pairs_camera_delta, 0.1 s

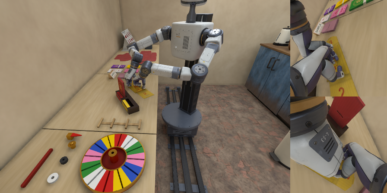R -100 -88 1091, 16 78 61, -77 48 -42, 17, tips 16 21 106, 18 63 104, 6 44 74, -10 40 66, -22 39 60. L -32 -66 1070, 5 86 51, 61 38 -70, 11, tips 17 -29 106, 18 -65 107, 6 -44 75, -10 -40 66, -22 -39 59. Base. Camera 525, -4 -84 -54

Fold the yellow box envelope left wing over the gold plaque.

R: position x=+4 y=+4 z=+6 rotation rx=-3.1 ry=-2.0 rz=+3.4 grip=+1 thumb thumb_x=+0 thumb_y=+0 thumb_z=+0 index index_x=-1 index_y=+3 index_z=+2 middle middle_x=+0 middle_y=+0 middle_z=-1 ring ring_x=+0 ring_y=+0 ring_z=-1 little little_x=+0 little_y=+0 little_z=+0 | L: position x=+2 y=+16 z=+3 rotation rx=-1.1 ry=+0.4 rz=-1.2 grip=+3 thumb thumb_x=+0 thumb_y=+0 thumb_z=+0 index index_x=-2 index_y=-7 index_z=+6 middle middle_x=+0 middle_y=+0 middle_z=+0 ring ring_x=+0 ring_y=+0 ring_z=+0 little little_x=+0 little_y=+0 little_z=+0 | base forward=+0 left=+0 turn_left=+0.0
